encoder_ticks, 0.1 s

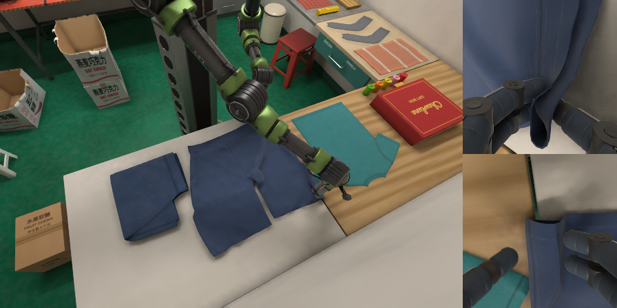R joints -11 46 32 37 -57 109, 731 -34 46, 4 -2 -100, -39 -92 0, 38, tips 0 -27 144, 12 28 146, -12 28 146. L joints -36 -28 121 9 -91 9, 307 30 26, 52 -41 -75, -72 26 -64, 0, tips 0 6 146, 12 -4 147, -12 -6 148. Torso joints 646. Base. Camera 650 -546 865, -32 38 -87, 71 70 5
1917,2572,2418,2474,1394,3287,38,0,-27,144,12,28,146,-12,28,146,1633,1725,3427,2149,1017,2152,0,0,6,146,12,-4,147,-12,-6,148,646,0,0,2048

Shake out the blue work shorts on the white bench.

1916,2648,2238,2521,1470,3211,43,0,-31,146,12,30,147,-12,29,147,1634,1725,3426,2149,1017,2152,0,0,-25,125,12,21,132,-12,21,132,646,0,0,2048
